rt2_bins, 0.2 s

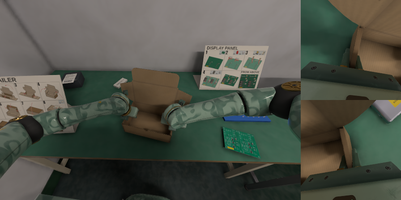R 480 -74 826, 41 -6 -91, -15 -99 0, 9. L 515 158 823, 40 -6 -91, -15 -99 0, 9. Base. Camera 151 9 1349, 68 7 -73, 11 -99 0

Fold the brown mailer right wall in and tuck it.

0 128 128 122 128 128 128 237 128 128 128 128 128 128 238 128 128 128
